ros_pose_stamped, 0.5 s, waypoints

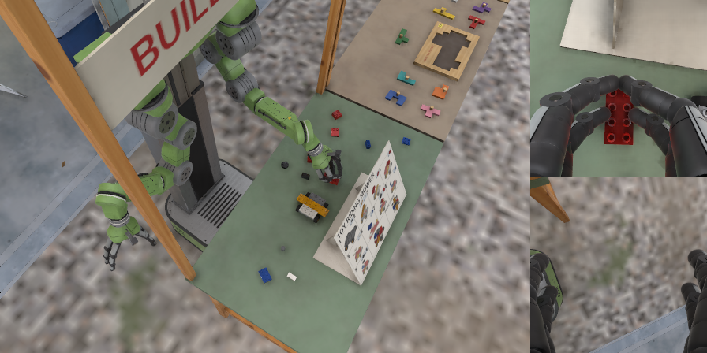R 158 -502 144, 20 -29 -94, -20 -95 24, 126, tips 18 -74 147, 18 74 147, -18 74 147, -18 -74 147. L 530 193 68, 59 14 -79, 24 -97 0, 0, tips 18 6 146, 18 -7 146, -18 -16 147, -18 18 147. Base. Camera 759 -557 1387, -29 39 -87, 80 60 0
right_pose: {position: {x: 0.1580, y: -0.5016, z: 0.1436}, orientation: {x: 0.980, y: -0.089, z: 0.114, w: 0.135}}
right_gripper: {position: 0.1261}
right_thumb: {thumb_x: 0.0184, thumb_y: -0.0738, thumb_z: 0.1467}
right_index: {index_x: 0.0184, index_y: 0.0737, index_z: 0.1467}
right_middle: {middle_x: -0.0184, middle_y: 0.0737, middle_z: 0.1467}
right_ring: {ring_x: -0.0184, ring_y: -0.0737, ring_z: 0.1467}
left_pose: {position: {x: 0.5296, y: 0.1931, z: 0.0677}, orientation: {x: -0.940, y: -0.113, z: -0.320, w: 0.038}}
left_gripper: {position: 0.0000}
left_thumb: {thumb_x: 0.0184, thumb_y: 0.0062, thumb_z: 0.1461}
left_index: {index_x: 0.0184, index_y: -0.0068, index_z: 0.1459}
left_middle: {middle_x: -0.0184, middle_y: -0.0155, middle_z: 0.1472}
left_ring: {ring_x: -0.0184, ring_y: 0.0183, ring_z: 0.1467}
base: {forward: 0.0000, left: 0.0000, turn_left: 0.000}

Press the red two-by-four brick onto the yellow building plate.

left_pose: {position: {x: 0.5314, y: 0.1680, z: 0.0924}, orientation: {x: -0.941, y: -0.093, z: -0.323, w: 0.032}}
left_thumb: {thumb_x: 0.0184, thumb_y: 0.0041, thumb_z: 0.1456}
left_index: {index_x: 0.0184, index_y: -0.0038, index_z: 0.1445}
left_middle: {middle_x: -0.0184, middle_y: -0.0087, middle_z: 0.1450}
left_ring: {ring_x: -0.0184, ring_y: 0.0123, ring_z: 0.1447}
